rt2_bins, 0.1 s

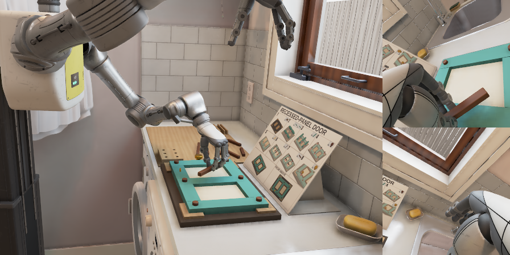R 626 -317 527, 0 0 -100, 99 -11 0, 104, tips 9 -10 133, 25 112 135, 7 113 135, -11 113 131. L 582 -16 92, 4 -3 -100, -74 67 -5, 9, tips 16 -36 135, 25 -61 136, 6 -61 135, -11 -61 131. Base. Camera 423 -1147 560, 7 96 -28, 100 -6 5

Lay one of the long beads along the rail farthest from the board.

0 128 128 128 128 128 128 0 128 128 128 128 128 128 128 128 128 128 128 128 130 110 128 128 128 117 255 128 128 128 128 128 128 128 128 128 128 128 128 128 128 128
